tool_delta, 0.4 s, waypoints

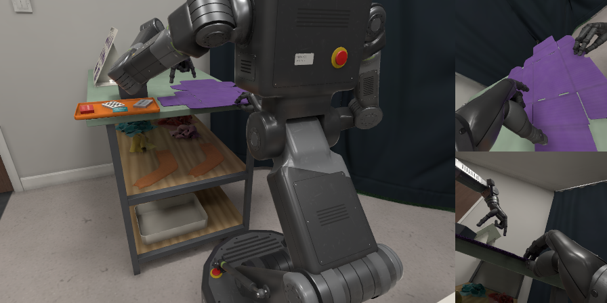R 54 321 1111, -70 27 66, -7 -95 31, 0, tips 13 39 124, 24 50 124, 6 53 125, -10 43 56, -22 42 51. L -185 236 1178, 4 100 6, -73 7 -68, 72, tips 15 12 123, 15 -106 123, 6 -43 74, -10 -40 66, -21 -39 60. Base. Camera 1148, 1 44 90, 100 -2 0

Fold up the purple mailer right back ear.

R498498501501500500500t507533483i497491496m499480487r500500500l501499501 L515412555492504528500t501500500i500500500m500500499r500500500l500500500 B500500500
